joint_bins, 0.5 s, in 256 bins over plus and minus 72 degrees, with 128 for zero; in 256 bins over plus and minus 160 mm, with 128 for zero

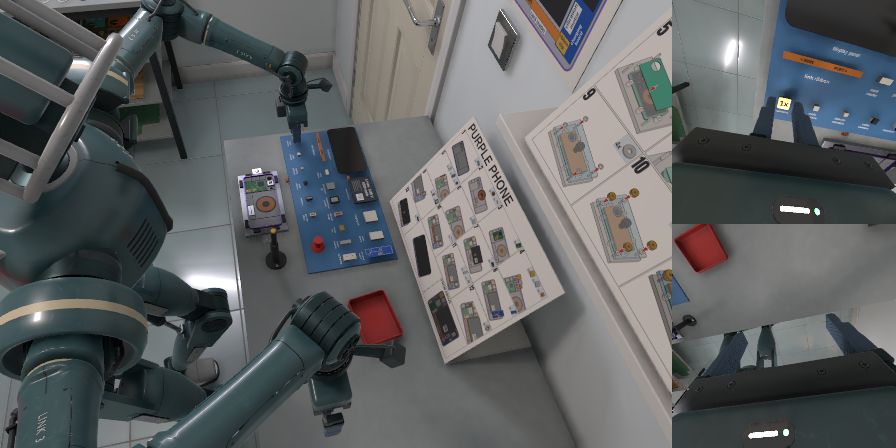R joints -13 124 21 119 -58 78 -144, 358 -320 281, 0 0 -100, 0 -100 0, 110. L joints 82 69 -102 92 -94 70 -157, 445 413 37, 0 0 -100, -1 -100 0, 24. Torso joints 393. Base. Camera 302 -531 1004, 16 55 -82, 97 -22 4

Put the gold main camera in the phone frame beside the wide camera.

128 128 128 128 128 128 128 255 126 127 128 127 128 126 128 56 128 128 128 128
